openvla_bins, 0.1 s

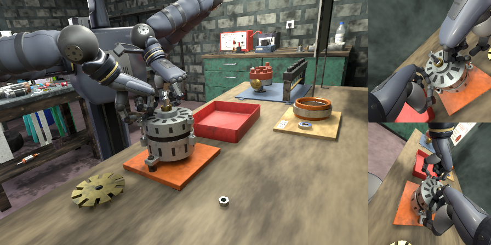R -110 -1 580, 8 93 36, 82 -27 50, 5, tips 18 33 105, 18 61 108, 6 45 63, -10 42 56, -22 42 51. L -36 -49 676, 9 92 38, -74 -19 64, 5, tips 17 -33 106, 20 -62 109, 7 -44 67, -10 -42 59, -22 -41 53. Camera 345, -9 -92 -37

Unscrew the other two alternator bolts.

127 128 128 131 157 139 13 128 128 128 128 129 128 128 128 130 128 127 130 128 127 130 128 128 128 130 157 140 13 128 128 128 128 128 128 128 128 130 128 128 129 128 128 128
